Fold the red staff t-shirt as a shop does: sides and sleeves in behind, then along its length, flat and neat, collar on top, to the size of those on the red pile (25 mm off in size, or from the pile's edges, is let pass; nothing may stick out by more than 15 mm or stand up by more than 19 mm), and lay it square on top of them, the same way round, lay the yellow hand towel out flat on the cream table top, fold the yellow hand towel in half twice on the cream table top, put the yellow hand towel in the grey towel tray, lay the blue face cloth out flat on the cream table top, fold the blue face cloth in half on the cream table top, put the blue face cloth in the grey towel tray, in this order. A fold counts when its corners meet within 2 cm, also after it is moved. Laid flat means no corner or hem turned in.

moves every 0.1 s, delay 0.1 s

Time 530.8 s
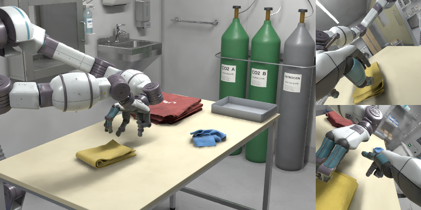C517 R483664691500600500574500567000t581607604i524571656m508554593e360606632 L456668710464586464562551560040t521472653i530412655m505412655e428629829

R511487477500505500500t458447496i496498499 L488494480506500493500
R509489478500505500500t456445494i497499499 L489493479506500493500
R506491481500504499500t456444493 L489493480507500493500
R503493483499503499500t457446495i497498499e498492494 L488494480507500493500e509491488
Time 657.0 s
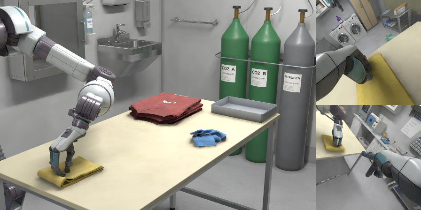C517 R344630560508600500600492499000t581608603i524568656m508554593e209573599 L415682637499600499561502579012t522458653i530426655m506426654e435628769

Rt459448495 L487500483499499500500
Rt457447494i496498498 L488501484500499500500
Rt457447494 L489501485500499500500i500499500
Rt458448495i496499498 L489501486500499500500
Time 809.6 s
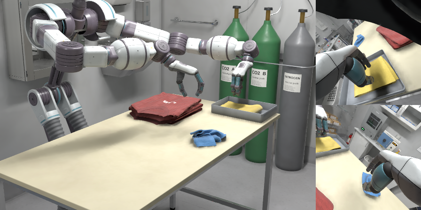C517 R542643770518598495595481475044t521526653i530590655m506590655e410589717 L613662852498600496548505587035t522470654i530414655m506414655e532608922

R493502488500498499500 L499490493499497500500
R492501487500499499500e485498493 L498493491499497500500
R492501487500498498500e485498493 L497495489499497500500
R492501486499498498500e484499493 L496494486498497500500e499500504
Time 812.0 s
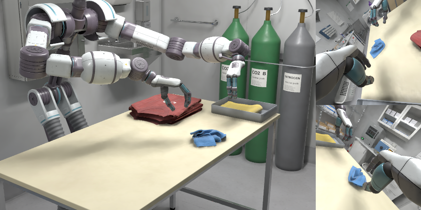C517 R526649740536593496593464491044t521526653i530590655m506590655e375593706 L598652797504599488526510596035t522470654i530414655m506414655e530614908

R497510491500498497500 L491506474
R497509491499498497500 L490506473500499500500e499501485
R498510492499498497500 L491507473e499500484
R498510493500499497500 L491507473e497502482
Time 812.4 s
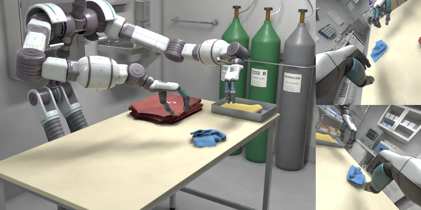C517 R525653736540592497591460494044t521526653i530590655m506590655e371596706 L594655786504599489525510596035t522470654i530414655m506414655e530615900

R498509493500499497500 L491507474e496502482
R498510492500498497500 L491508474499499499500
R498510493500498497500 L491507476
R498509494500499497500 L491508477
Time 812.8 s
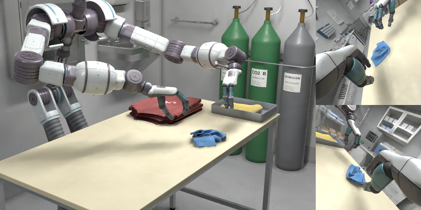C517 R525657733544590498590456496044t521526653i530590655m506590655e368599706 L590658774504599488524510597035t522470654i530414655m506414655e529616892

R499508494500499497500 L493507479500500500500
R499508494500499498500 L493507480
R499507495500499498500 L494506482
R499506496500499498500 L494505484
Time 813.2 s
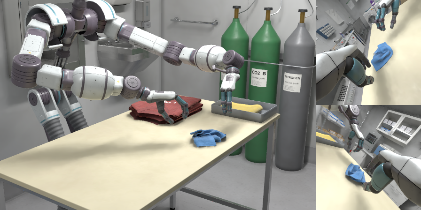C517 R524661730547588499588453498044t521526653i530590655m506590655e366603707 L586661765504599488524511597035t522470654i530414655m506414655e527617884

R499505497500499498500 L495504487
R500504497 L496504490
R500504498 L498503494
L499502496
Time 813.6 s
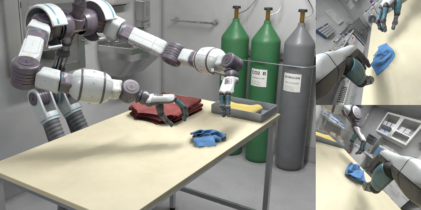C517 R524663729550587499587450499044t521526653i530590655m506590655e365605708 L584663759504599488524510597035t522470654i530414655m506414655e525617879

L500501498500499500500
R500500501500500499500
hold
hold
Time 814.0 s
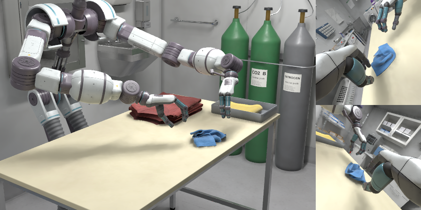C517 R524663729550587499587450499044t521526653i530590655m506590655e365606708 L584664758504599488523510597035t522470654i530414655m506414655e525617878

hold
L500500500
R500501499500499500500t500503500i500496500m500496500 Lt500502500i500498500m500498500
R500501499500498500500t500505500i500495500m500494500 L499500499t500504500i500496500m500496500
R501503499500496499500i500495500m500494500 L499501497
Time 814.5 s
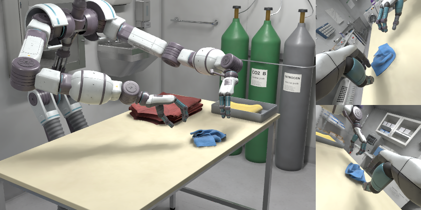C517 R524664729550586500586450500042t521527653i530589655m506589655e365606708 L584664758504599488523510597036t522470654i530414655m506413655e525617878

R503505499501494498500t500504500i500496500 L498502496501500500500
R503507497501492498500t500501500i500499500 L498502495502500500500
R504507497501490497500t501506499i500495499m500497499 L497502493
R505508496501488496500t500502500i500499500m500499500 L496503492502501500500
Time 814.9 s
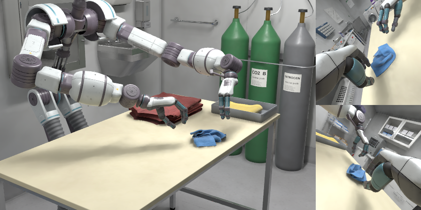C517 R525666728552585504585448507032t521531653i530584655m506583655e367602707 L583664756504599490523509597043t521474654i530410655m506410655e525617876

R505509496502487496500t500503500i500498500m500499500 L496505492
R506509495502487496500t499499500i500501500m500501500 L496504491502500500500
R506511496502486497500t500499500i500501500 L496505491502500500500
R507511496501486497500 L496504490502500500500
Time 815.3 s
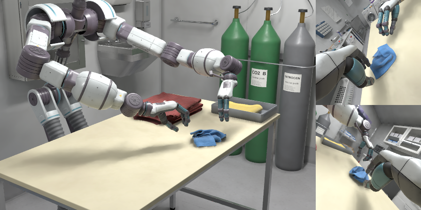C517 R528669727556581516579442521027t522535653i530581654m506582655e376592706 L582666753504600492523507597043t521474654i530410655m506410655e524616872

R507510496501486496500 L496504490502500501500
R506511497501487497500 L496504490502500501500
R507510497501488497500 L496505491502500500500
R507508498501489497500 L496505492
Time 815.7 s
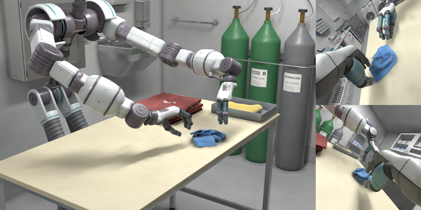C517 R530674726556578529569437535029t522534653i530583654m506583654e388591709 L580668748503600495524504597043t521474654i530410655m506410655e522614865

R507508499501491498500 L497505493501500500500
R507506499501494498500 L497504494501501500500
R506504499501496499500 L498504495
R505503500500497500500 L498504496501500500500
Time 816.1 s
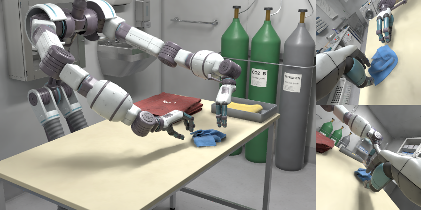C517 R533677726554575538561434543029t522534653i530583654m506583654e398595713 L578670745503600497524502597043t521474654i530410655m506410655e520614861

R505502502500499500500 L499504497
R506501503 L499504497
R507501503 L500505497
R508500505 L500505498
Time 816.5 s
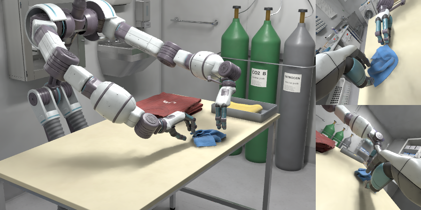C517 R536678726553575540560433544029t522534653i530583654m506583654e402597715 L578672744503600498524501597043t521474654i530410655m506410655e519613858

R508501506 L499505498
R509501507 L499505498
R509500507 L499505497
R508500507 L500505498
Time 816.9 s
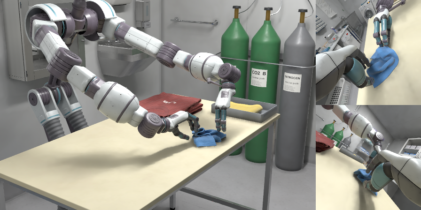C517 R539678729553575540560433544029t522534653i530583654m506583654e405598716 L577674743503600498524501597043t521474654i530410655m506410655e518614857

R507500506 L500505498
R506501506 L500504499
R506500505 L500503499
R505500504 L500502499
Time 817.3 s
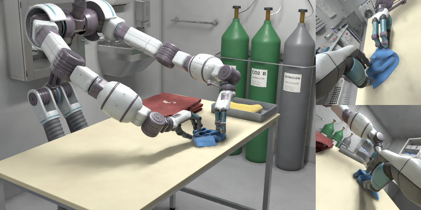C517 R543678732553575540560433544029t522534653i530583654m506583654e408598718 L577677742503600498524501597043t521474654i530410655m506410655e517614855

R503500502 L500502499e500497501
R501500501
R501500500
hold
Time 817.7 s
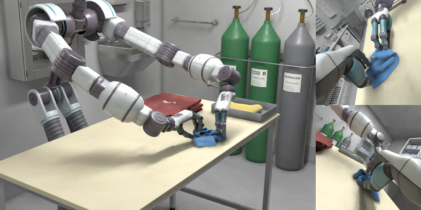C517 R544678733553575540560433544029t522534653i530583654m506583654e409598718 L577677742503600498524501597043t521474654i530410655m506410655e517613855

hold
hold
R498500499
R497500498
R496500497
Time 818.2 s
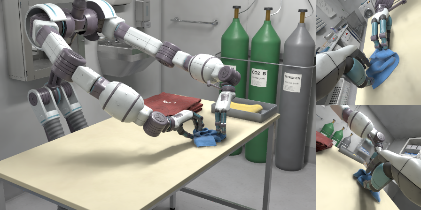C517 R544678733553575540560433544029t522534653i530583654m506583654e409599718 L577677742503600498524501597043t521474654i530410655m506410655e517613855

R495500496
R494500495
R493500495
R493500496
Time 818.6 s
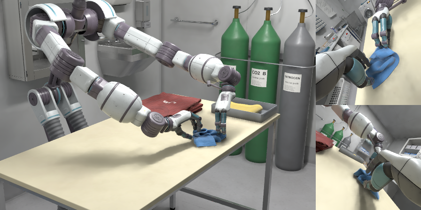C517 R542678731554575540560433544029t522534653i530583654m506583654e407598717 L577677742503600498524501597043t521474654i530410655m506410655e517613855

R494500496
R494500495
R493500495
R494501496
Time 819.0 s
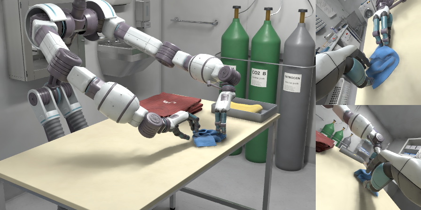C517 R539678729554575540560433544029t522534653i530583654m506583654e404598716 L577677742503600498524501597043t521474654i530410655m506410655e517613855

R495500496
R496500497
R496500497
hold
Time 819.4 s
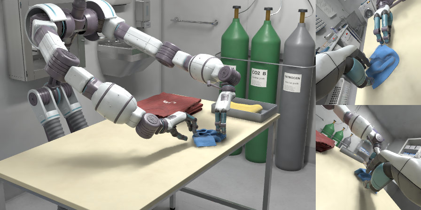C517 R536678727554575540560433544029t522534653i530583654m506583654e402598715 L577677742503600498524501597043t521474654i530410655m506410655e517613855

hold
hold
R500499500499500499500t500496500i500504500m500504500
R500498501498501498500t500492500i500508500m500508500
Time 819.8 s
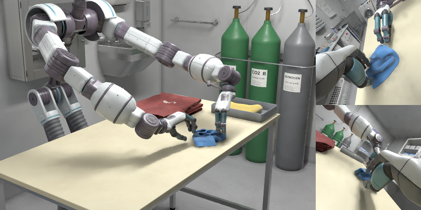C517 R536678727554575540560433544029t522533653i530583654m506583654e402598715 L577677742503600498524501597043t521474654i530410655m506410655e517613855

R500497502497502497500t500492500i500508500m500508500
R500495502496502497500
R500495503495502496500
R501495503495502496500
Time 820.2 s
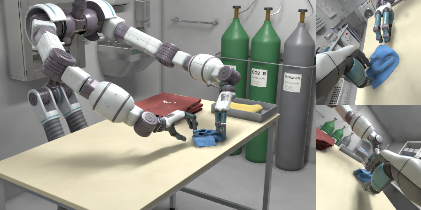C517 R536677727558574534558433546046t521525653i530591654m506591654e399597713 L577677742503600498524501597043t521474654i530410655m506410655e517613855

R501497503497502497500
R502497503498501498500 L500501500
R503499504 L500502500
R504500503 L500503500
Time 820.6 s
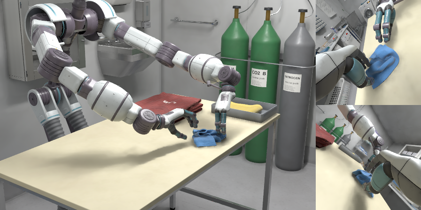C517 R537675728561573529557433548046t521525653i530591654m506592654e396598712 L577678742503600498524501597043t521474654i530410655m506410655e517613855

R505501504 L500503500
R506501505 L499504500
R508500505 L499504500
R509500505 L500505500
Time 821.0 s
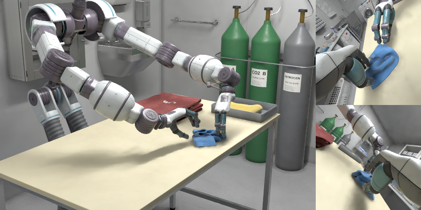C517 R539675730561573530556433548046t521525653i530591654m506592654e397598713 L577679742503600498524501597043t521474654i530410655m506410655e517613854

R509501506e509499504 L500505500
R509501506 L500505500
R509500506 L500504500
R508501505 L499504500
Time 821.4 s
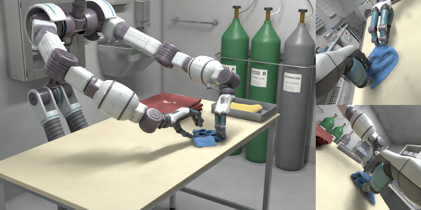C517 R543675733561573530556433548046t521525653i530591654m506592654e401598715 L577681742503600498524501597043t521474654i530410655m506410655e516614854

R507500504 L499503500
R506500503 L500503500
R504500503
R503500502 L500502500
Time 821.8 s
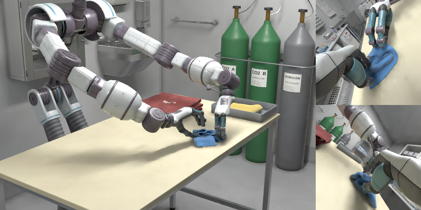C517 R546676734561573530557433548046t521525653i530591654m506592654e404599716 L577682742503600498524501597043t521474654i530410655m506410655e516614853

hold
Li500499500
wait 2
Rt500501500i500499500m500498500
R500501500t500505500i500496500m500495500
hold
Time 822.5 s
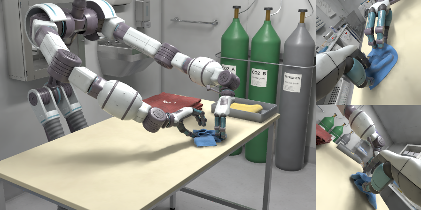C517 R547676735561573530557433548045t521525653i530591654m506590654e404599716 L577683742503600498524501597044t521474654i530410654m506410655e515614853

Ri500496500m500495500
Rt500503500i500496500m500495500
Rt500503500i500496500m500495500
Rt500503500i500496500m500495500
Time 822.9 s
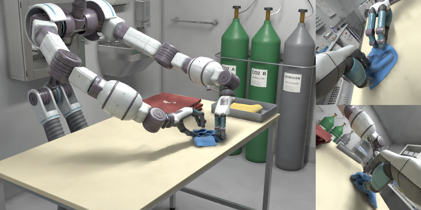C517 R547676735561573530557433548035t522530653i530586654m506585654e404599716 L577683742503600498524501597044t521474654i530410654m506410655e515614853

Rt500503500i500496500m500495500
Rt500503500i500496500m500495500
Rt500504500i500496500m500495500
Ri500496500m500495500
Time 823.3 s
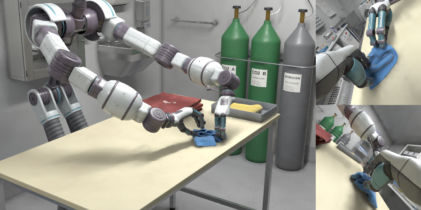C517 R547676735561573530557433548026t522533653i530581654m506578655e404599716 L577683742503600498524501597044t521474654i530410654m506410655e515614853

Rt500504500i500495500m500495500
Rt499504500i500495500m500495500
Rt499504500i500495500m500495500 Li499500501
Rt500504500i500495500m500495500
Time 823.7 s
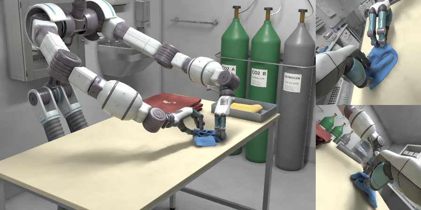C517 R547676735561573530557433548015t522538653i530575655m506572655e404599716 L577683742503600498524501597044t521474654i530410654m506410655e515614853

Rt500504500i500495500m500495500
Rt500504500i500495500m500495500
Rt500505500i500495500m500494500
Rt500505500i500494500m500495500 Li501500499
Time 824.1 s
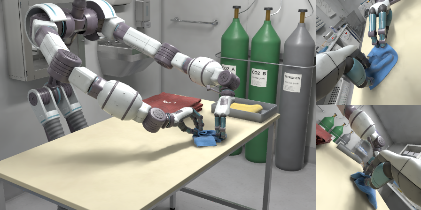C517 R547676735561573530557433548005t521542653i530569655m506566655e404599716 L577683742503600498524501597043t521474654i529410655m506410655e515614853

Rt500506500i500494500m500496499
Rt500507500i500493499 Li501500499
Rt501509498i500493498m500495498
R499500500t501517495i499489496m501493497
